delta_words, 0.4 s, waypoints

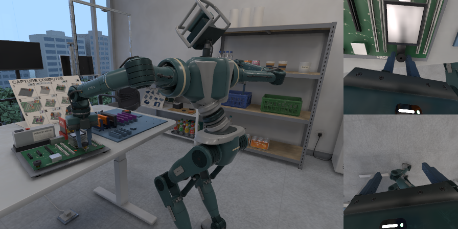R 475 245 1465, -1 100 0, 91 1 -40, 110. L -351 352 752, 0 100 0, 79 0 61, 28. Base. Camera 413, 1 28 96, 100 -3 0

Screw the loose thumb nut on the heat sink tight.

R right 0 L up 1 ccw 52 B500500500
